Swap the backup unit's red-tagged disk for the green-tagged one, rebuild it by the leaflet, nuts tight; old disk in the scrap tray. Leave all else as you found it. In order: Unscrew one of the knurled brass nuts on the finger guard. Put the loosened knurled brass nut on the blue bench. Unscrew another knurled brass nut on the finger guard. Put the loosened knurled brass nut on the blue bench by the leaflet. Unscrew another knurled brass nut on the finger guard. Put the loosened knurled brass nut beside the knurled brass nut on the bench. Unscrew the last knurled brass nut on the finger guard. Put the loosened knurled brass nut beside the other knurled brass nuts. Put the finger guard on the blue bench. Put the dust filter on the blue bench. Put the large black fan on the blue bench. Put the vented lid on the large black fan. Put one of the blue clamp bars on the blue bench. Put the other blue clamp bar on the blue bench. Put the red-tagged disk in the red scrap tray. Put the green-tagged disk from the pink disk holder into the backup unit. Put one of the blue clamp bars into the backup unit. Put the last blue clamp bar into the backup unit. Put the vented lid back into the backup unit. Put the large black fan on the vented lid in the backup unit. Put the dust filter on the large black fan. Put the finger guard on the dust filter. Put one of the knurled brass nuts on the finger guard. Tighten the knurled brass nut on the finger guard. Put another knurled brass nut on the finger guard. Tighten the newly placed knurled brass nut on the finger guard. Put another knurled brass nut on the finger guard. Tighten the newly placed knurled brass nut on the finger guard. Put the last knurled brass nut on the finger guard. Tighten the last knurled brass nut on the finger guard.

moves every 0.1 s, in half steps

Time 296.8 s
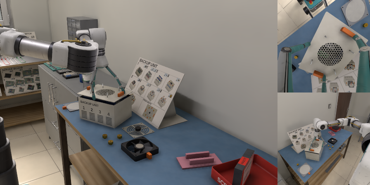C520 R454622580502600503550497586175t500440701i598556692m403558693e450553486

R496510501
R496512501
R496512501
R496512501
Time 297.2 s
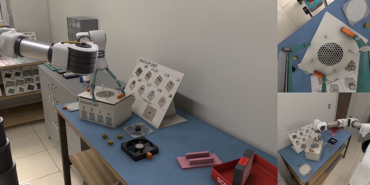C520 R454625580502600503550497586175t500440701i598556692m403558693e450554486

R498510500
R498508500
hold
hold
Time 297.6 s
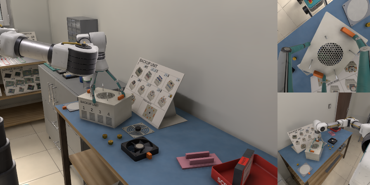C520 R454627580502600503550497586175t500440701i598556692m403558693e450555486

hold
Rt500486500i510506493m489506493
Rt500484500i517510489m483509489
Rt500481498i520512485m480512485
R496500499t500488499i505504496m494504496
